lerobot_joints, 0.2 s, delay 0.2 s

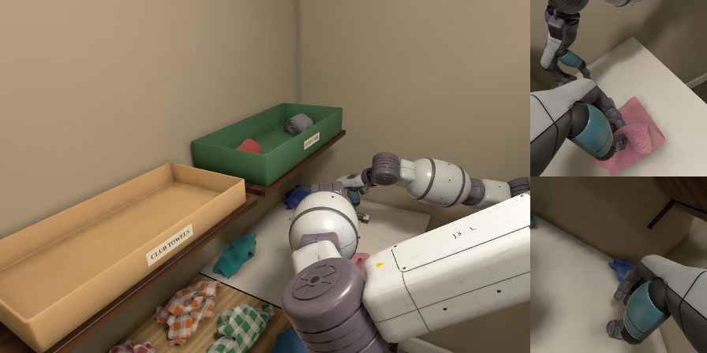R joints 22 30 -26 108 -1 -76 42, 669 -255 882, 14 -13 -98, 97 -20 17, 40, tips 22 28 153, 30 88 154, 5 89 154. L joints 63 35 -81 101 72 -53 -19, 558 -34 869, -1 6 -100, -16 98 6, 8, tips 21 -45 151, 30 -73 154, 6 -74 153. Torso joints 569. Base. Camera 200 774 1518, 57 -71 -41, -79 -61 -5
{"right_j1.pos": 22.0, "right_j2.pos": 30.0, "right_j3.pos": -25.8, "right_j4.pos": 108.3, "right_j5.pos": -0.7, "right_j6.pos": -75.8, "right_j7.pos": 41.9, "right_grip.pos": 34, "right_thumb_x.pos": 21.6, "right_thumb_y.pos": 27.7, "right_thumb_z.pos": 153.2, "right_index_x.pos": 29.5, "right_index_y.pos": 88.2, "right_index_z.pos": 154.3, "right_middle_x.pos": 5.4, "right_middle_y.pos": 88.5, "right_middle_z.pos": 154.4, "left_j1.pos": 62.9, "left_j2.pos": 34.5, "left_j3.pos": -80.7, "left_j4.pos": 100.6, "left_j5.pos": 71.8, "left_j6.pos": -53.0, "left_j7.pos": -19.5, "left_grip.pos": 7, "left_thumb_x.pos": 21.4, "left_thumb_y.pos": -45.2, "left_thumb_z.pos": 151.5, "left_index_x.pos": 30.1, "left_index_y.pos": -73.4, "left_index_z.pos": 153.8, "left_middle_x.pos": 5.8, "left_middle_y.pos": -73.6, "left_middle_z.pos": 153.3, "t1.pos": 569.2, "forward.pos": 0.0, "left.pos": 0.0, "turn_left.pos": 0.0}

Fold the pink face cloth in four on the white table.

{"right_j1.pos": 22.0, "right_j2.pos": 30.0, "right_j3.pos": -25.8, "right_j4.pos": 108.3, "right_j5.pos": -0.7, "right_j6.pos": -75.8, "right_j7.pos": 41.9, "right_grip.pos": 34, "right_thumb_x.pos": 21.8, "right_thumb_y.pos": 27.8, "right_thumb_z.pos": 153.3, "right_index_x.pos": 29.5, "right_index_y.pos": 88.3, "right_index_z.pos": 154.3, "right_middle_x.pos": 5.4, "right_middle_y.pos": 88.6, "right_middle_z.pos": 154.4, "left_j1.pos": 63.3, "left_j2.pos": 29.5, "left_j3.pos": -82.1, "left_j4.pos": 96.9, "left_j5.pos": 68.7, "left_j6.pos": -55.0, "left_j7.pos": -16.8, "left_grip.pos": 0, "left_thumb_x.pos": 22.4, "left_thumb_y.pos": -50.3, "left_thumb_z.pos": 150.0, "left_index_x.pos": 29.8, "left_index_y.pos": -67.5, "left_index_z.pos": 151.9, "left_middle_x.pos": 5.9, "left_middle_y.pos": -72.5, "left_middle_z.pos": 152.9, "t1.pos": 569.1, "forward.pos": 0.1, "left.pos": 0.0, "turn_left.pos": 0.0}
